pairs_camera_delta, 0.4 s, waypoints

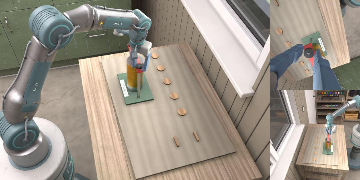R 3 -117 1309, -5 61 79, -90 -37 23, 36. Base. Camera 1182, 0 -64 -77

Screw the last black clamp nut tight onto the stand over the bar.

position x=+1 y=+11 z=-10 rotation rx=-0.8 ry=-34.3 rz=-40.9
